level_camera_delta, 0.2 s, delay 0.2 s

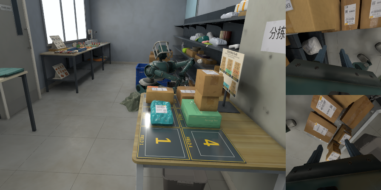R 401 735 1974, -3 100 -2, 70 0 -72, 72. L 548 719 2224, 26 96 -9, -90 27 35, 43. Base. Camera 1307, 1 34 94, 100 -3 0

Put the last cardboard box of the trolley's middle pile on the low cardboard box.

R502556500500500500494 L487558498501489502500
